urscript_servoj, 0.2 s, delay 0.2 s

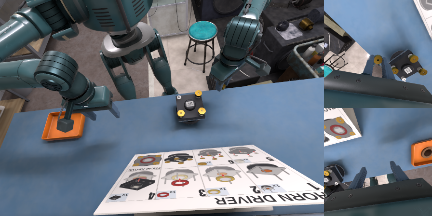R joints 103 47 -93 110 -80 94 -97, 426 -189 163, 0 -1 -100, -36 -93 1, 68. L joints 79 44 -72 99 84 -101 67, 477 210 110, 0 0 -100, 25 -97 0, 22. Torso joints 388. Base. Camera 705 -56 587, -45 8 -89, 41 90 -13
servoj([1.7899, 0.8267, -1.6180, 1.9160, -1.4002, 1.6339, -1.6870]) # right
rq_move(98) # right
servoj([1.3793, 0.7724, -1.2632, 1.7216, 1.4588, -1.7606, 1.1748]) # left
rq_move(203) # left
set_torso([0.388])
set_base([0.000, 0.000, 0.0000])

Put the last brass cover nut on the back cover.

servoj([1.7910, 0.8268, -1.6174, 1.9162, -1.3992, 1.6346, -1.6868]) # right
servoj([1.3988, 0.5461, -1.2983, 1.7905, 1.4625, -1.7791, 2.1884]) # left
rq_move(222) # left
